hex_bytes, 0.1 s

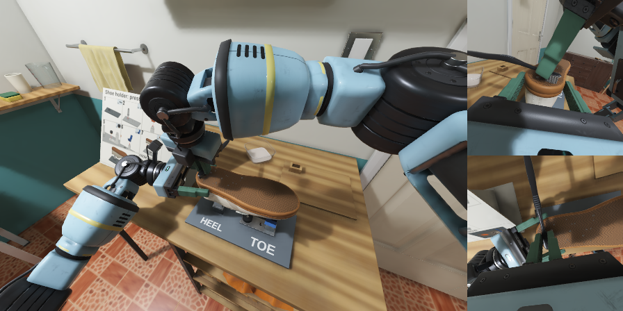R -76 288 300, 7 96 26, 92 3 -38, 12. L -66 325 295, 99 1 -14, -14 2 -99, 76. Base. Camera 466, 0 64 77, 100 0 0

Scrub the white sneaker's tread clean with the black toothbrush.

7FC8077FF800800800FFF800800800800800800665800800800
